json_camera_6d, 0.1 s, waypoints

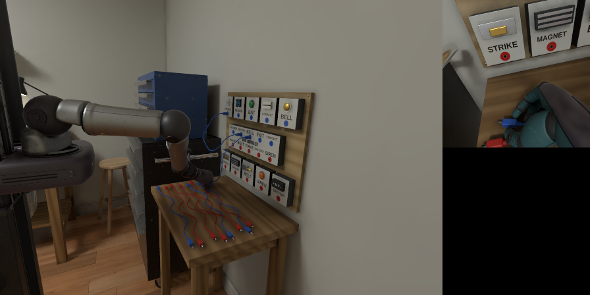R -84 179 1176, -6 52 85, 100 2 6, 10, tips 15 29 124, 15 64 125, 7 44 74, -10 40 66, -21 39 60. Base. Camera 456, 4 -97 -23
{"arm": {"position": [-0.084, 0.179, 1.176], "rotation": [-0.008, -0.855, 0.519, 0.998, 0.024, 0.056], "gripper": 0.010, "thumb": [0.015, 0.029, 0.124], "index": [0.015, 0.064, 0.125], "middle": [0.007, 0.044, 0.074], "ring": [-0.010, 0.040, 0.066], "little": [-0.021, 0.039, 0.060]}, "base": [0.000, 0.000, 0.000]}

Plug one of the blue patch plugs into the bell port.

{"arm": {"position": [-0.084, 0.179, 1.177], "rotation": [-0.005, -0.856, 0.518, 0.998, 0.027, 0.056], "gripper": 0.007, "thumb": [0.014, 0.033, 0.124], "index": [0.015, 0.061, 0.126], "middle": [0.007, 0.044, 0.072], "ring": [-0.010, 0.040, 0.066], "little": [-0.021, 0.039, 0.059]}, "base": [0.000, 0.000, 0.000]}
